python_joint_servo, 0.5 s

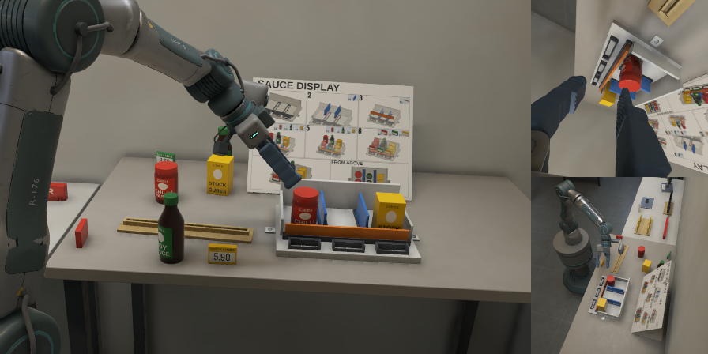R joints 58 14 101 -44 46 77, 242 -570 170, -20 -61 -76, 95 -31 0, 52. Torso joints 22. Base. Camera -615 10 581, 78 -49 -38, -51 -86 5
arm.servo_j([1.010, 0.238, 1.768, -0.766, 0.799, 1.338])
arm.gripper.move(0.052)
torso.move(0.022)
base.move(0.000, 0.000, 0.000)

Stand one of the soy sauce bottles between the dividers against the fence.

arm.servo_j([0.812, 0.028, 2.006, -0.781, 0.831, 1.425])
